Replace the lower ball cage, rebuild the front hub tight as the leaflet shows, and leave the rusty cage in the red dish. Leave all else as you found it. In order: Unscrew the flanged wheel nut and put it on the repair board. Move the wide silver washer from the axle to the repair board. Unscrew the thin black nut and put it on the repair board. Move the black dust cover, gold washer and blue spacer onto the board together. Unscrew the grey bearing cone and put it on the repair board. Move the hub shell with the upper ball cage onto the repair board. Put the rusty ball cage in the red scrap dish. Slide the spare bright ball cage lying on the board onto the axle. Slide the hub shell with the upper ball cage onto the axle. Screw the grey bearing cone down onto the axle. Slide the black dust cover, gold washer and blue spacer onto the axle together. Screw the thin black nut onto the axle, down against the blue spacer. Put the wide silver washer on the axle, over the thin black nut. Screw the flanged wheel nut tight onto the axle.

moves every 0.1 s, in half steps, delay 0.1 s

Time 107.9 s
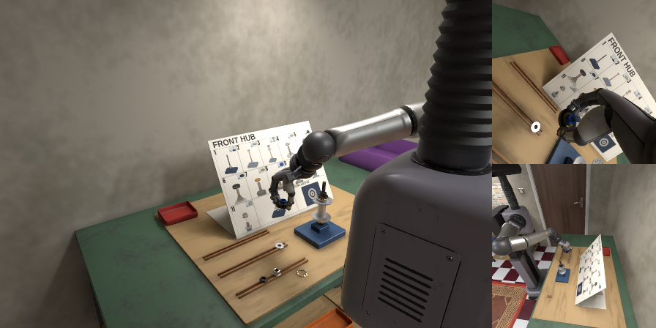C522 R522602427501600500442500582030t512517605i520559605m505560605r492536547e605535414

R457584475
R459582475
R463582476
R471580480
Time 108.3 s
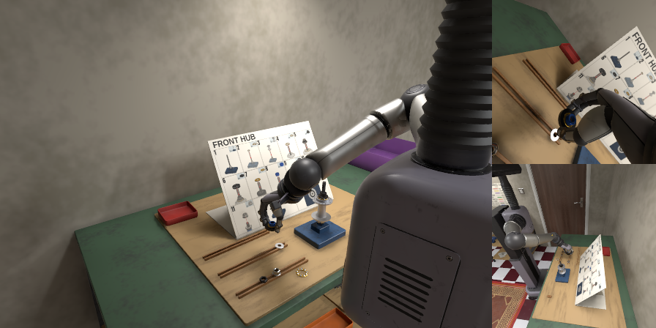C522 R515616423501600500442500582030t512517605i520559605m505560605r492536547e590535419

R483576487
R492560494
R498540496
R500522498
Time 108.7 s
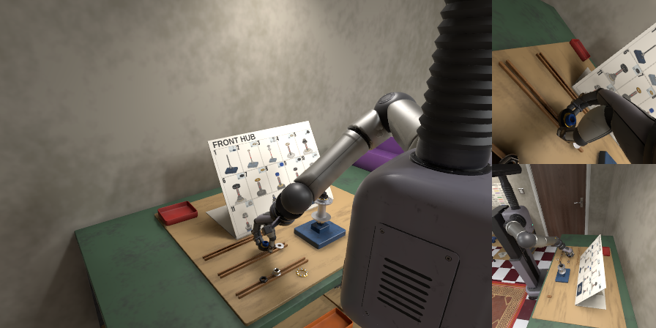C522 R512629421500600500442500582030t512517605i520559605m505560605r492536547e583540421

R500512498
hold
hold
hold
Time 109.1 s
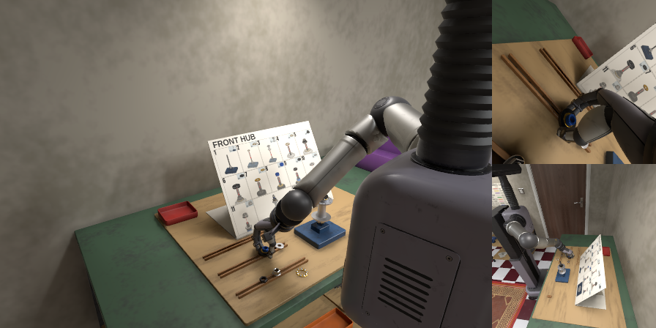C522 R512631421500600500442500582030t512517605i520559605m505560605r492536547e582541421

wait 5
Rt500504499i500498499m500498499
Rt500501500i500499500m500499500
Rt500498500i500502500m500502500
R500496498t500497500i500503500m500503500
